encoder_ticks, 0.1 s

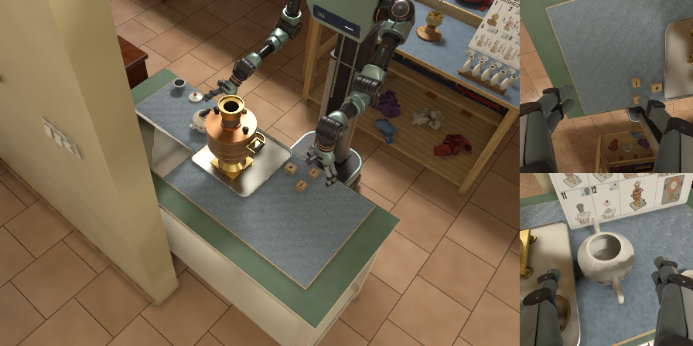R joints -11 9 96 -9 -40 114, 524 -329 100, 72 -19 -67, -25 -97 0, 126, tips 0 -75 146, 12 74 147, -12 74 147. L joints 56 10 52 6 -108 68, 660 332 312, 1 1 -100, -27 -96 -1, 92, tips 0 55 145, 12 -55 146, -12 -54 147. Torso joints 860. Base. Camera 1623 793 1664, -48 -37 -80, -64 77 4
1927,2147,3143,1942,1595,3350,126,0,-75,146,12,74,147,-12,74,147,2685,2162,2640,2112,822,2820,92,0,55,145,12,-55,146,-12,-54,147,860,0,0,2048

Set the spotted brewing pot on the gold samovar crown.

1977,2147,3052,1943,1637,3348,126,0,-75,146,12,73,147,-12,73,147,2684,2162,2643,2112,821,2820,92,0,56,145,12,-55,146,-12,-55,147,860,0,0,2048
